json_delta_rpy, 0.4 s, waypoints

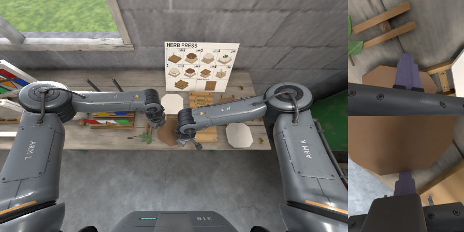R 342 -56 26, 0 -1 -100, 84 -54 0, 0. L 437 94 26, 1 1 -100, 84 -54 0, 0. Base. Head 0 69. Camera 216 0 729, 37 0 -93, 0 -100 0

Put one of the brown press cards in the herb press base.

{"right": {"position": {"x": 2.1, "y": 1.9, "z": 31.5}, "rotation": {"roll": 0.6, "pitch": -0.3, "yaw": -0.1}}, "left": {"position": {"x": -1.9, "y": -4.3, "z": 31.7}, "rotation": {"roll": -0.5, "pitch": 0.3, "yaw": -0.2}}, "base": {"forward": 0.0, "left": 0.1, "turn_left": 0.0}, "head": {"pan": -0.2, "tilt": -0.1}}
